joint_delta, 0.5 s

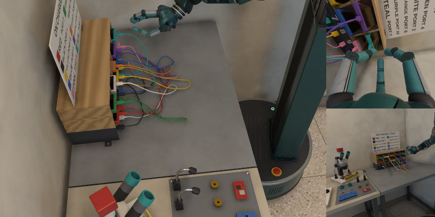R joints 17 0 77 60 -57 -31, 557 11 198, 98 19 -10, 21 -67 72, 22, tips 0 -19 152, 17 10 153, -17 10 152. Torso joints 835. Base. Camera 245 1081 1058, 13 -61 -78, -99 -14 -6

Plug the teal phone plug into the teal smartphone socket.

R488418666491453630500i500500500m500500500 B500500500
